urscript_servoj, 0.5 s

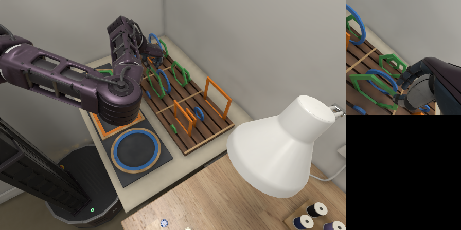R joints 56 66 -66 125 41 -81 74, 460 -244 1048, -4 1 -100, 96 -27 -4, 15, tips 13 25 104, 20 53 105, 6 54 105, -8 34 56, -18 33 50. Torso joints 795. Base. Camera 78 -711 1567, 42 40 -82, 68 -73 -1
servoj([0.9719, 1.1436, -1.1508, 2.1845, 0.7163, -1.4182, 1.2965])
rq_move(206)
set_thumb([0.013, 0.025, 0.104])
set_index([0.020, 0.053, 0.105])
set_middle([0.006, 0.054, 0.105])
set_ring([-0.008, 0.034, 0.056])
set_little([-0.018, 0.033, 0.050])
set_torso([0.795])
set_base([0.000, 0.000, 0.0000])

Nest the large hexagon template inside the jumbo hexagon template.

servoj([1.0492, 1.0978, -1.2770, 2.1545, 0.6539, -1.3876, 1.3559])
set_thumb([0.013, 0.026, 0.104])
set_middle([0.006, 0.054, 0.106])
set_ring([-0.009, 0.033, 0.055])
set_little([-0.017, 0.033, 0.049])
set_base([0.000, 0.000, -0.0001])
